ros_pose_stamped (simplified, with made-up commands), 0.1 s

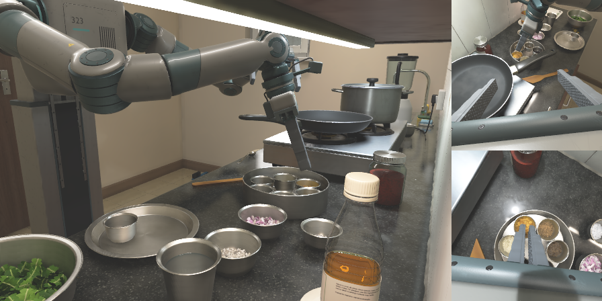R 783 19 85, 33 11 -94, 33 -94 0, 7. L 610 250 248, 38 -70 -61, -80 -58 16, 128. Camera 992 -674 300, -50 83 -26, 86 52 0
right_pose: {position: {x: 0.7832, y: 0.0193, z: 0.0853}, orientation: {x: -0.970, y: -0.165, z: -0.175, w: 0.029}}
right_gripper: {position: 0.0073}
left_pose: {position: {x: 0.6097, y: 0.2498, z: 0.2482}, orientation: {x: 0.814, y: -0.377, z: 0.356, w: 0.262}}
left_gripper: {position: 0.1280}

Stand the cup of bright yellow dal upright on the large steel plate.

right_pose: {position: {x: 0.7876, y: 0.0246, z: 0.0783}, orientation: {x: -0.968, y: -0.171, z: -0.180, w: 0.029}}
right_gripper: {position: 0.0086}
left_pose: {position: {x: 0.6096, y: 0.2492, z: 0.2484}, orientation: {x: 0.813, y: -0.378, z: 0.357, w: 0.262}}
